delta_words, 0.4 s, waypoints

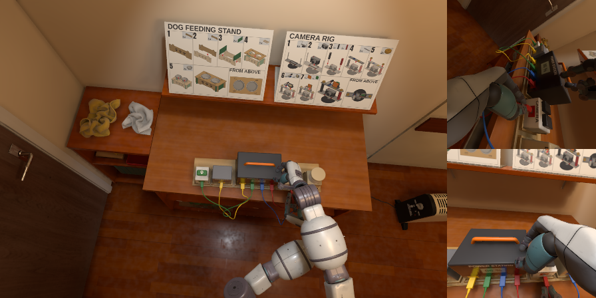R 257 1257 388, -40 91 15, 37 1 93, 8, tips 22 38 153, 23 78 155, 9 54 93. L 344 1379 313, -2 12 99, 91 -41 7, 0, tips 21 -48 153, 27 -67 156, 9 -55 79. Base. Camera 2181, 1 93 38, 100 -1 0

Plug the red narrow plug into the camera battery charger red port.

R right 1 down 11 away 2 tipnear 1 open 7t500500500i497513502m500499500 L right 1 down 3 away 4 tipaway 0t503482494i501520492m500500500 B500500500
